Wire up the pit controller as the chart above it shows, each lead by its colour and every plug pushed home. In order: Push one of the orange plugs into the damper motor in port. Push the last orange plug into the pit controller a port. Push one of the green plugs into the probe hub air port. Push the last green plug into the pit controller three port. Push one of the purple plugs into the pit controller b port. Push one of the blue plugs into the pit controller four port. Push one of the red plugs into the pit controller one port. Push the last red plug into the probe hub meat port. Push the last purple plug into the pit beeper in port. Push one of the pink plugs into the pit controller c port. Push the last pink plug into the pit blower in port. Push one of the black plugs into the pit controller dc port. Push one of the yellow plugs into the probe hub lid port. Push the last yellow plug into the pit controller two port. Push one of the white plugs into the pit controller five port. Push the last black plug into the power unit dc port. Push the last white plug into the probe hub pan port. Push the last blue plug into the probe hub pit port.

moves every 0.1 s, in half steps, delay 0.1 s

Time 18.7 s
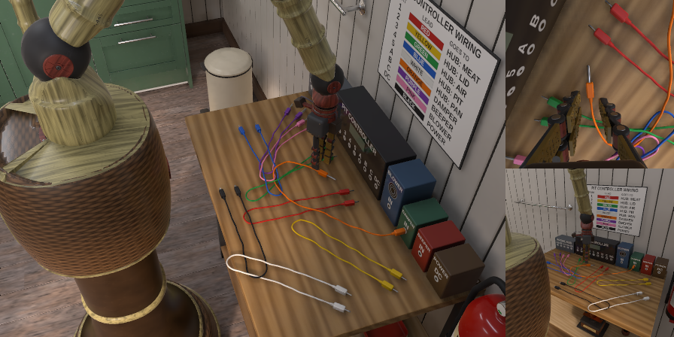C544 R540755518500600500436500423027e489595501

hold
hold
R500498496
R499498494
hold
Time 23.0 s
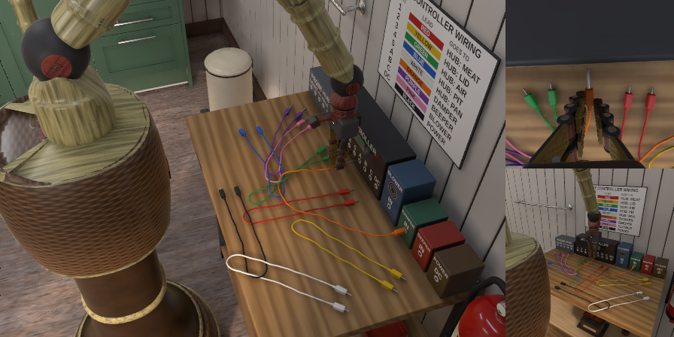C544 R552754514502600500530500404011e493599497

R506496499
R508496498500498500500
R511494499
R509496500
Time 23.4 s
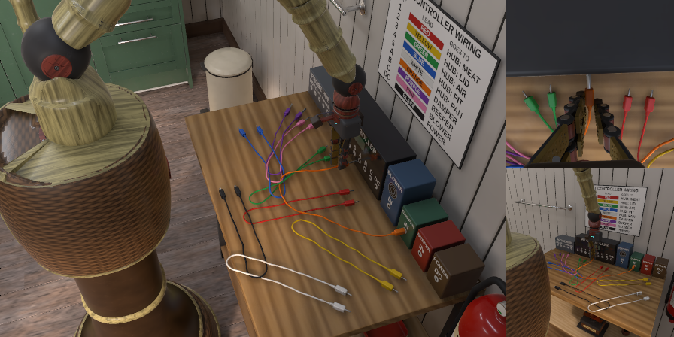C544 R554754514502600500530500405011e493599497

R512496501
R510498502
R512496501
R514494502501500497500
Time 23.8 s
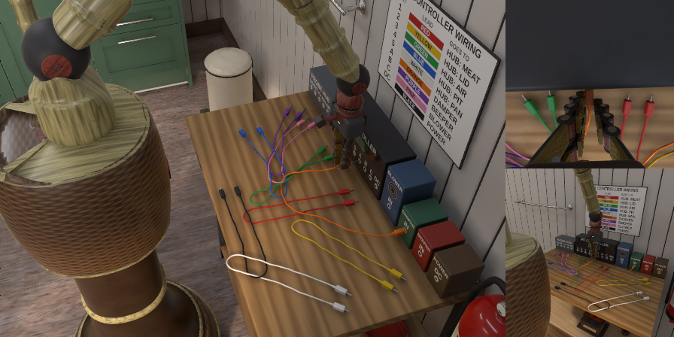C544 R556754515501600500530500405011e494601498

R514492502
R512492503
R514492502
R517494503
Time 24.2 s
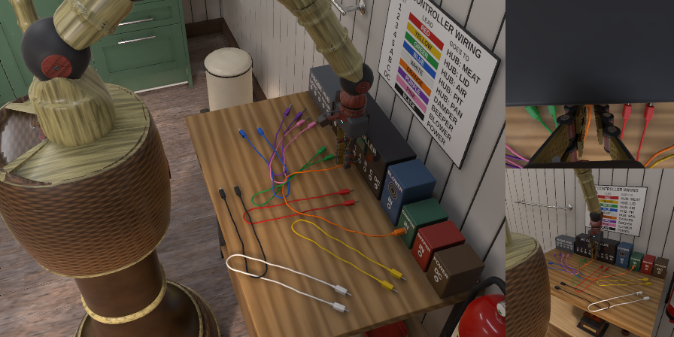C544 R558754515501600500531500405011e495602498

R517494503
R516494501
R519494502
R522496505
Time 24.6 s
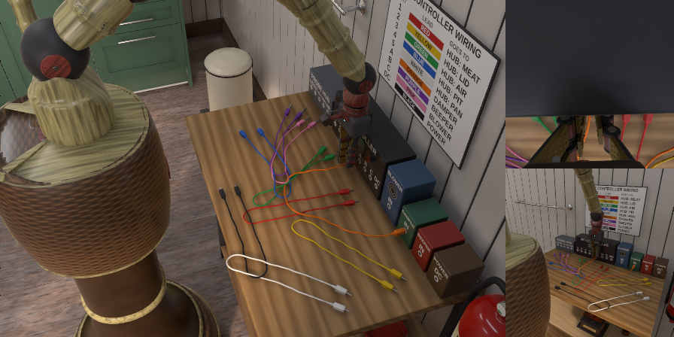C544 R559754516500600500531500405011e495603498

R525496506
R527496505
R527496505
R527496505
